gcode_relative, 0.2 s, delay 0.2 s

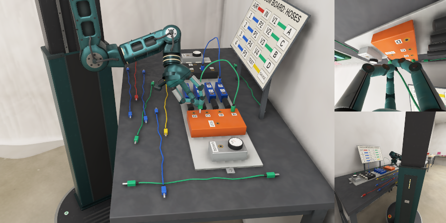R 307 270 109, 56 35 -75, -23 94 26, 3, tips 0 3 143, 12 7 152, -11 6 151. Base. Camera 1010 -271 647, -72 43 -54, 52 86 0

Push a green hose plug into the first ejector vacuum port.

G91 G1 X-25.3 Y48.6 Z-1.4 A7.3 B6.9 C-5.5 S20.9
M100 (index) -1.0 -1.0 0.0
M100 (middle) 0.0 0.0 -1.0
